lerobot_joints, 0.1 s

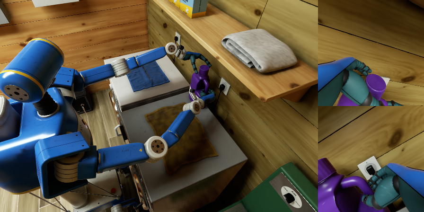R joints 70 20 -57 45 -157 14 -55, 857 44 162, 43 85 -29, 89 -45 0, 20, tips 15 30 124, 21 65 125, 4 65 125. L joints 73 32 -26 41 80 -47 38, 856 120 279, 20 -84 -50, -97 -24 0, 92, tips 15 7 124, 21 -100 126, 4 -101 126. Torso joints 589. Base. Camera 280 -596 942, 25 61 -75, 92 -39 -1
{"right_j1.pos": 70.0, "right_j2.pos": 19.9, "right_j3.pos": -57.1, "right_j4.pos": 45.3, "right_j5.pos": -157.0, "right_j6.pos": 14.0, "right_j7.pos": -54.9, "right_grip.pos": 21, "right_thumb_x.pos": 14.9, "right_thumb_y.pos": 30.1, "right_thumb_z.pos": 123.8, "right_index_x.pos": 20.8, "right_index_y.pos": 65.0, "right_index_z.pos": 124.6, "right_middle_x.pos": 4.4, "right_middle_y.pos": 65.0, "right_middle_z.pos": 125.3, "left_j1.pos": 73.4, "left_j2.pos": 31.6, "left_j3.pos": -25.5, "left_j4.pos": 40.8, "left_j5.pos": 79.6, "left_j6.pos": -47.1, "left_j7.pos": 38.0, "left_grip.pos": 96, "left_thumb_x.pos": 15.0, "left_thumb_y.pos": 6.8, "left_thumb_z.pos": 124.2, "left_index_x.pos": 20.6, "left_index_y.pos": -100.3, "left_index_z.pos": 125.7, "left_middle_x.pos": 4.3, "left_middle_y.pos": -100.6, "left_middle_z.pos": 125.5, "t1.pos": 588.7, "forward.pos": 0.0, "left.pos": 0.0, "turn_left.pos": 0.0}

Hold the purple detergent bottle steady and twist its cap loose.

{"right_j1.pos": 70.1, "right_j2.pos": 19.8, "right_j3.pos": -57.1, "right_j4.pos": 45.5, "right_j5.pos": -157.0, "right_j6.pos": 14.1, "right_j7.pos": -54.9, "right_grip.pos": 6, "right_thumb_x.pos": 16.5, "right_thumb_y.pos": 39.2, "right_thumb_z.pos": 121.3, "right_index_x.pos": 20.6, "right_index_y.pos": 60.4, "right_index_z.pos": 123.5, "right_middle_x.pos": 4.7, "right_middle_y.pos": 60.4, "right_middle_z.pos": 124.1, "left_j1.pos": 73.5, "left_j2.pos": 31.6, "left_j3.pos": -25.6, "left_j4.pos": 40.7, "left_j5.pos": 79.6, "left_j6.pos": -47.3, "left_j7.pos": 38.1, "left_grip.pos": 96, "left_thumb_x.pos": 14.8, "left_thumb_y.pos": 7.1, "left_thumb_z.pos": 123.6, "left_index_x.pos": 20.6, "left_index_y.pos": -100.3, "left_index_z.pos": 125.7, "left_middle_x.pos": 4.1, "left_middle_y.pos": -101.0, "left_middle_z.pos": 125.7, "t1.pos": 588.7, "forward.pos": 0.0, "left.pos": -0.2, "turn_left.pos": 0.0}
